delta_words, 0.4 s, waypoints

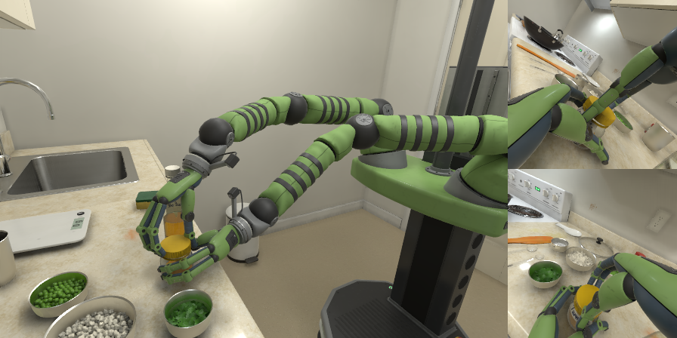R -148 340 487, 0 97 -25, -72 -17 -67, 60, tips 16 4 147, 24 79 144, 6 79 144. L -170 386 494, -94 31 -17, -13 13 98, 64, tips 16 -2 147, 23 -81 144, 6 -82 144. Camera 408, 1 34 94, 100 -2 0

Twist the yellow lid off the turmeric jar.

R left 1 down 1 away 1 ccw 1 open 2t500499502i500501500m500501500 L left 1 down 2 away 1 cw 1 close 13t499483501i498523495m500512497
